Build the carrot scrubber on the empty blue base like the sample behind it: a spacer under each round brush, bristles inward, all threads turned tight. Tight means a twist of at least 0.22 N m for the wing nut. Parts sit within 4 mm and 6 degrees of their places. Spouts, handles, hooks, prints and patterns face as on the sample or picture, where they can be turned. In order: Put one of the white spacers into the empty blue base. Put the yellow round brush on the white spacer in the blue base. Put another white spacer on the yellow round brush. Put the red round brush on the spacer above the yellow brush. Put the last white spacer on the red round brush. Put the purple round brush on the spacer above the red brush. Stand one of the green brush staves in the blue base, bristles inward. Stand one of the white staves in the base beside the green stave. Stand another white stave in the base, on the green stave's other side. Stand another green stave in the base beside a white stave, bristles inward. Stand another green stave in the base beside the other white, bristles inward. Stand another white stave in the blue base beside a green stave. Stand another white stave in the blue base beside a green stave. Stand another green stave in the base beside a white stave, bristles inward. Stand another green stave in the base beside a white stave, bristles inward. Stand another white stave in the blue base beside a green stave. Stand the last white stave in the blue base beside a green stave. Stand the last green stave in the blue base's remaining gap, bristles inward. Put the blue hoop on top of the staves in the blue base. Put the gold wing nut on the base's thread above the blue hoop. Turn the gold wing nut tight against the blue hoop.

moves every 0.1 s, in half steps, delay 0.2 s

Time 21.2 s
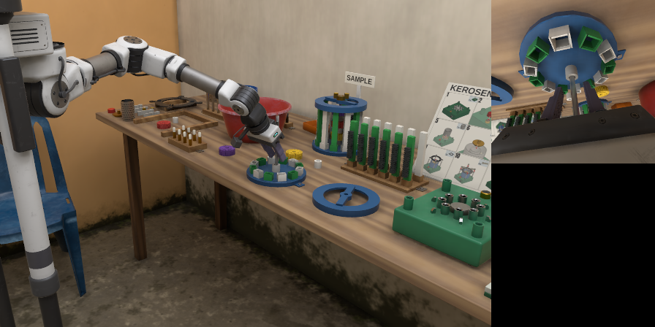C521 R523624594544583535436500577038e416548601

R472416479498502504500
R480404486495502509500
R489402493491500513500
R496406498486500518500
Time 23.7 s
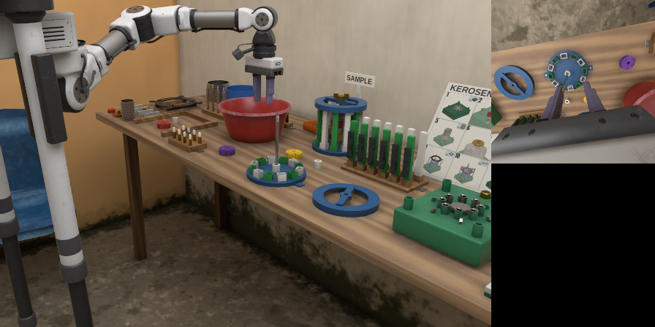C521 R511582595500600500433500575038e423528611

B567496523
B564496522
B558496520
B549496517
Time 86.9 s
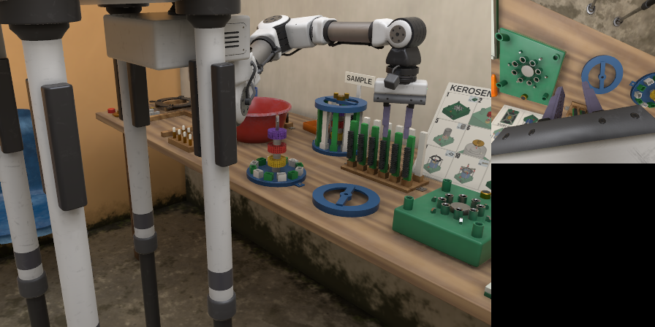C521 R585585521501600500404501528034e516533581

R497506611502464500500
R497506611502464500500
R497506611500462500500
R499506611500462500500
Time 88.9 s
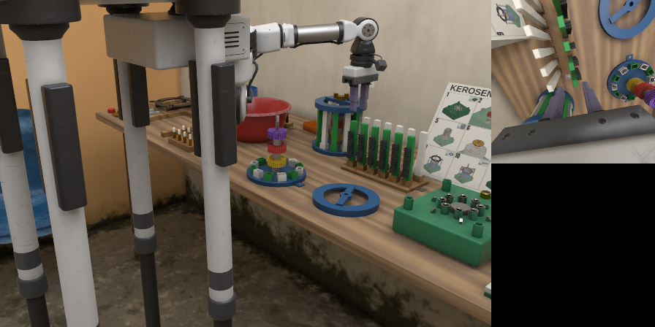C521 R583590605500600500422501437034e494539588

R498548502
R500542500
R500526500
R500510500
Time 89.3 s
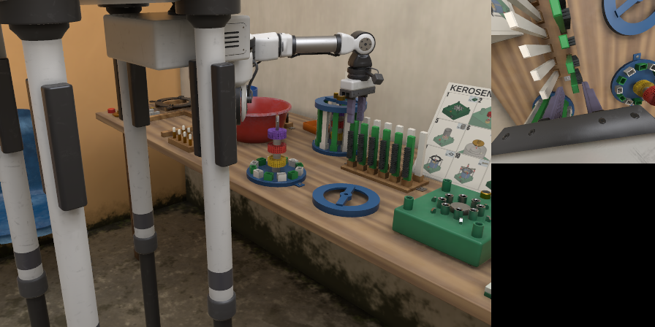C521 R582600607500600500422500438034e493544589

hold
R500500500498500500466
hold
hold
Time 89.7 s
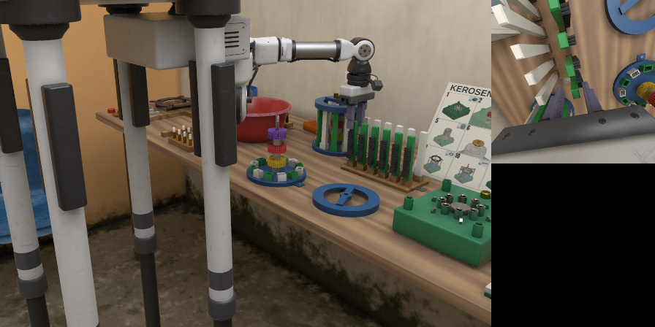C521 R582604607500600500422500438034e493545589

hold
hold
hold
hold
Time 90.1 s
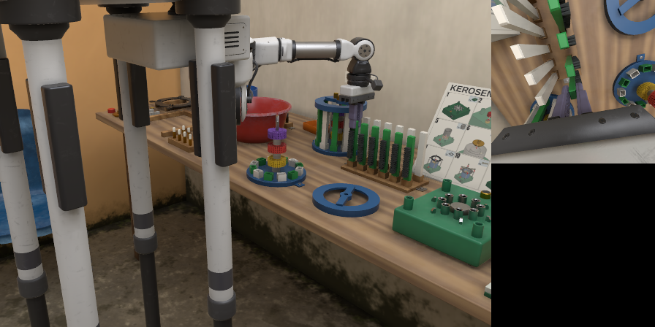C521 R582604607500600500422500438011e493546589

hold
R500472500
R498446500500498502500
R484432502500478502500
R464436504500454500500
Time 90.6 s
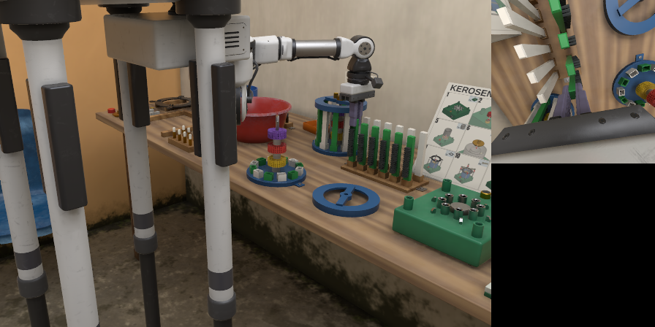C521 R582601607500600500422500438011e493545589

R433450509500432500500
R406466509500422502500
R393482511500422502500
R389492511500424500500
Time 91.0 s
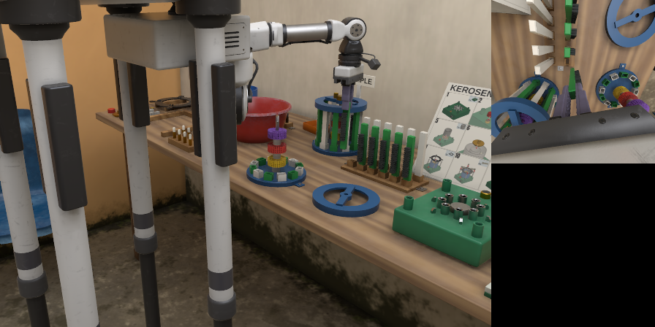C521 R573589608500600500449500414011e486537588

R389498511500426500500
R387500511500428502500
R389500511500428502500
R388500509498426500500
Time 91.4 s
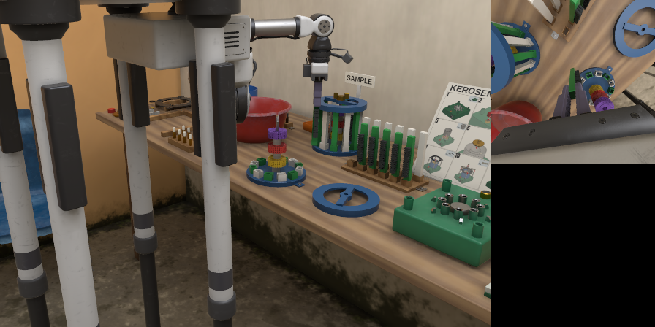C521 R550588610501600500500500400011e465533584

R388498505498424500500
R388498501500422502500
R391498493500418502500
R396500482500416502500e418502444
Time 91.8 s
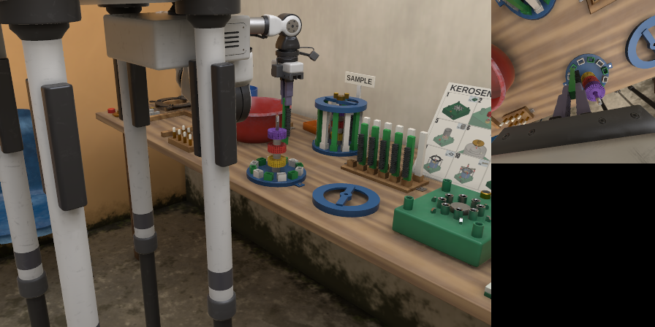C521 R526588612501600500551500414011e445530576

R412500467500414500500e424508443
R433502451500416500500
R463508431498420502500e453492452
R488516423498426502500e467508471
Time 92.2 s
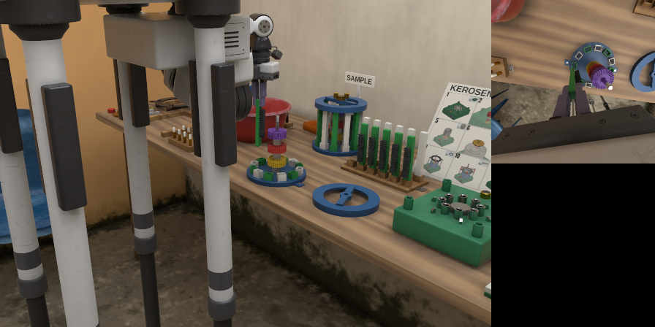C521 R508588608500600501587500451011e428528564

R500534440498438500500e480514486
R503542466500450500500e491508495
R503532486500470500500e498504500
hold
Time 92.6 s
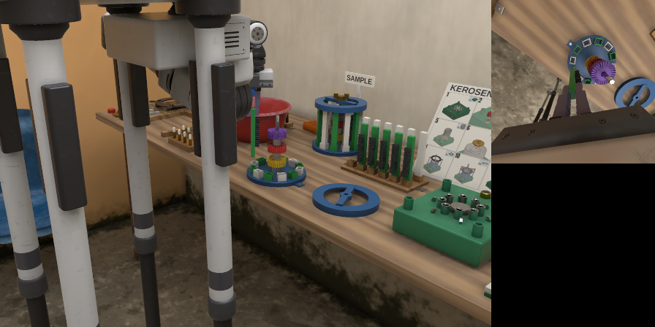C521 R504593594500600500600500505011e421528557

hold
hold
hold
R499508494
R499518488
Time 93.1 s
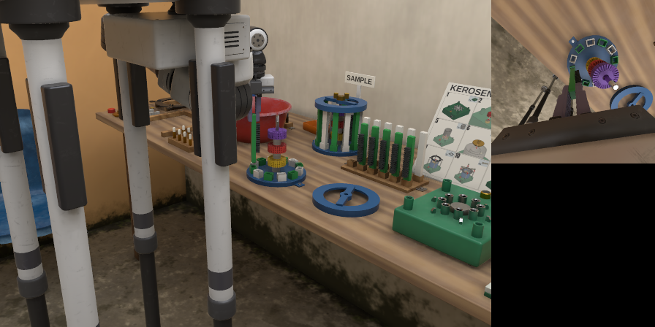C521 R504595592500600500599500514011e421529557

R499524490
R500526496
R500530500
R502534496
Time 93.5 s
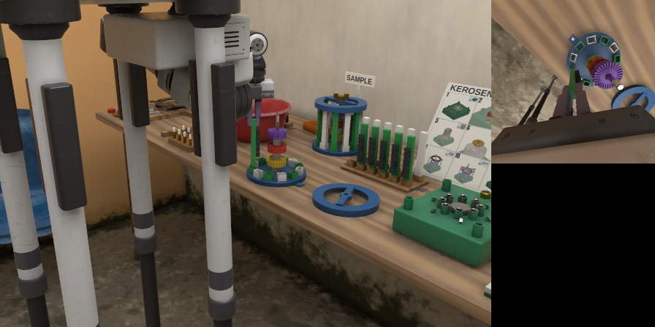C521 R504599591500600500599500514011e420530556

R502524498
hold
hold
R500506498496500498523
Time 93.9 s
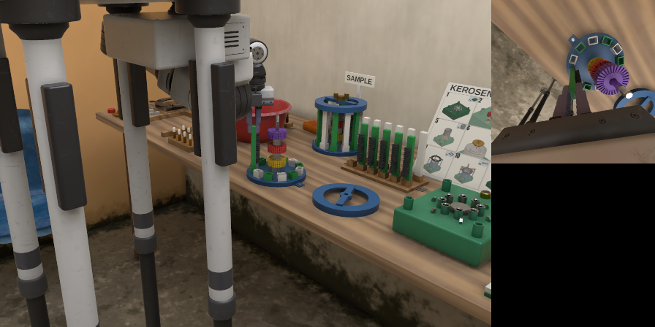C521 R504604591500600502599500514011e420532557

hold
hold
hold
hold
R500498500
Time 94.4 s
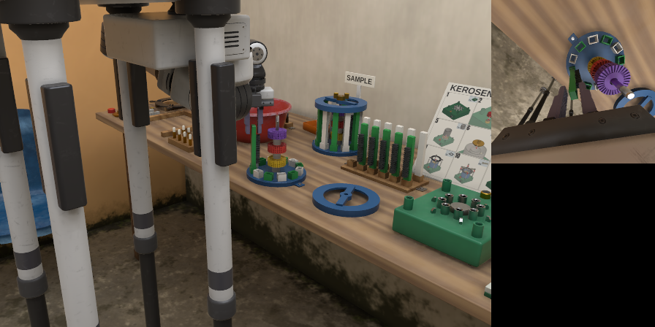C521 R504604591500600500599500514031e420533557

hold
hold
R500468500
R500436500500498502500
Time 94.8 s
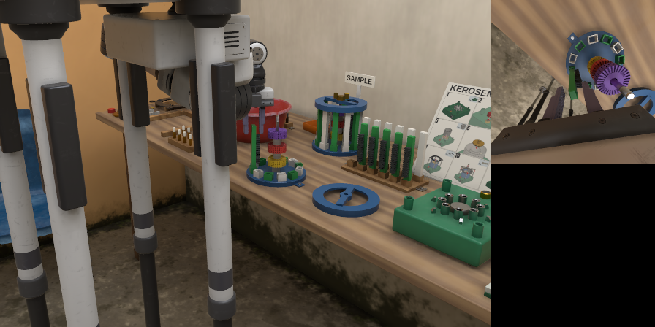C521 R504604591500600500599500514034e420533558

R512416503500490502500
R531418507500484500500e526478515
R562438518500482500500e545502548
R587468525498482500500e569502565
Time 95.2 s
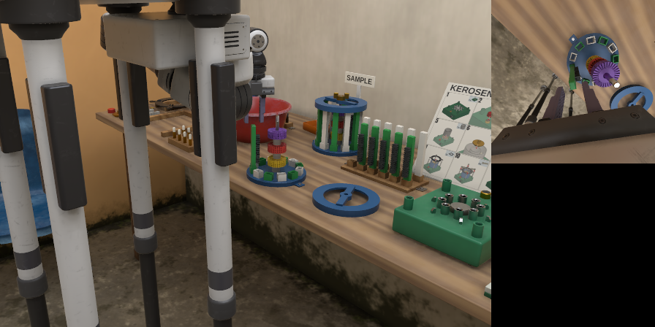C521 R504596591500600500599500515034e421527556

R603490528498482500500e589492569
R607502529500484500500
R609504529500484500500
R607506529500484500500e598516558
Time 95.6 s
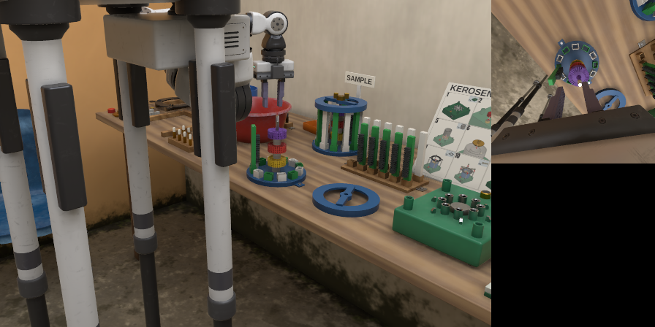C521 R521585596500600499596500529034e434526568

R607508529500484500500e598534556
R607510529500484500500e599530546
R606508530500484500500e602514534
R603508528502486500500e603508524
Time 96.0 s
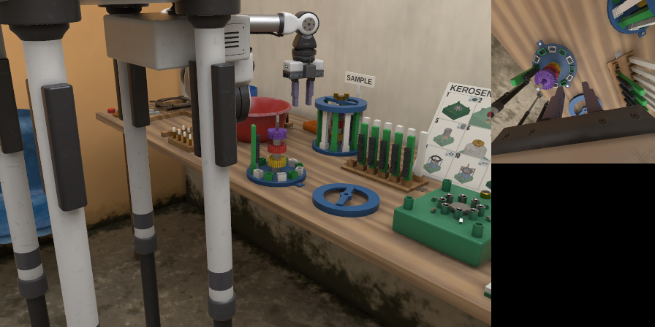C521 R543586602500600499592501540034e455529580

R603510528502486500500
R601512528500484498500
R599514528500484498500
R597518528502486500500
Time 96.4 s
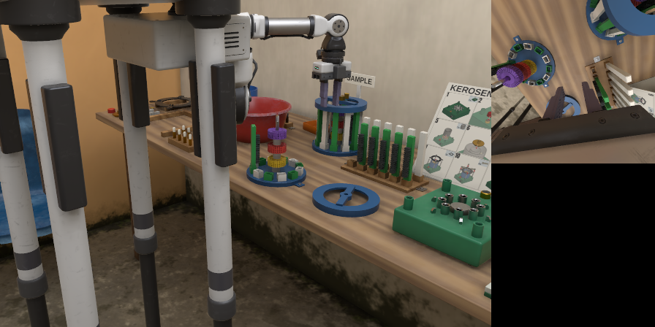C521 R564588607499600499587501549034e477531586

R595522527502486500500
R587530523500488500500
R560538518500492500500
R533548511502496500500
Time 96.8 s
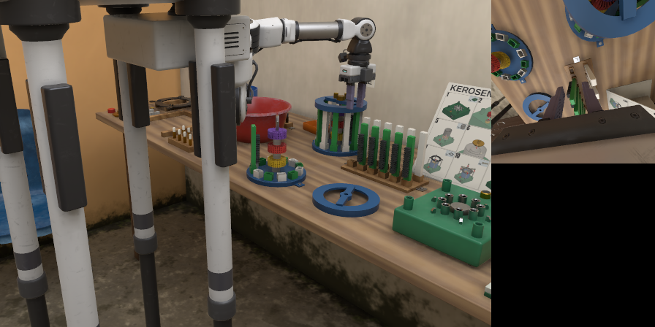C521 R585591613500600499581501559034e498535586

R513552507502498498500
R504552502
R500534502
R498514500
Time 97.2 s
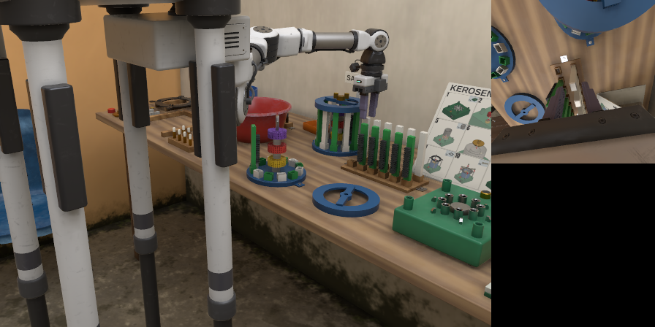C521 R594598615499600500579501562034e508540585

R498502500
R498500500500500500466
hold
hold
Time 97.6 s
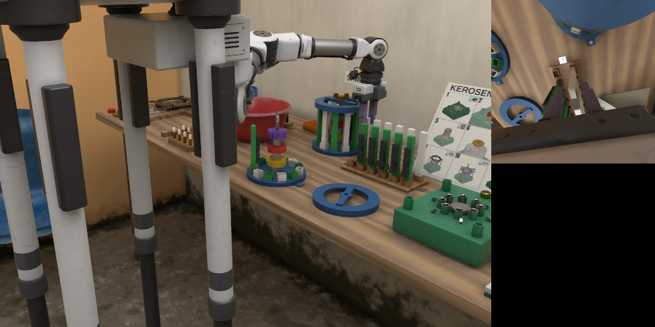C521 R594604616500600500579500562034e508543586

hold
hold
hold
hold
hold
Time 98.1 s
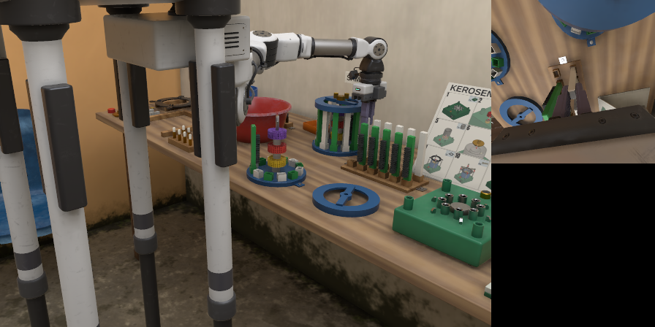C521 R593604616500600500579500562011e508543586

R500500500
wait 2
R500472500
R496444500
R480428500500512500500
R456434500500524500500
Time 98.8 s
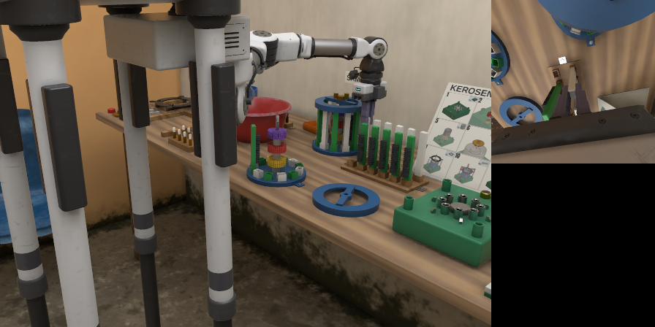C521 R594602616500600500579500562011e508542586

R424450500500532500500
R398468500500536500500
R383484500500536500500
R381492498500534498500
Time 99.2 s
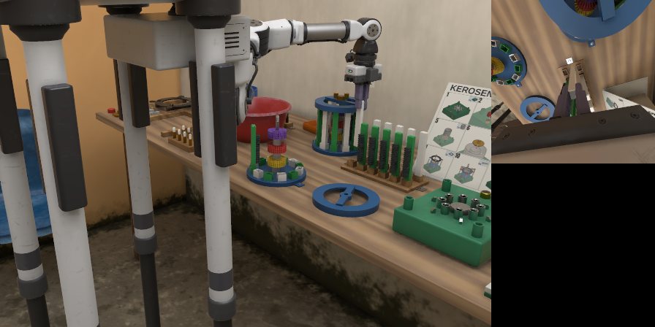C521 R585589616500600500586500550011e499535586

R381498496500534500500e379504494
R381500496500534500500e384506488
R381500496498534500500
R381500492498532500500
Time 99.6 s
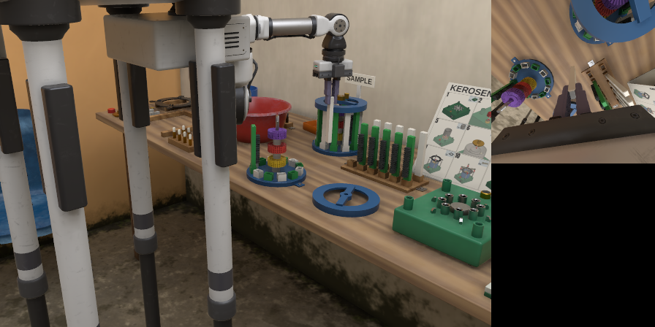C521 R561587615500600501596499527011e475533586

R380500486500532500500
R382498482500534500500
R385498473500534500500
R388500465500534500500
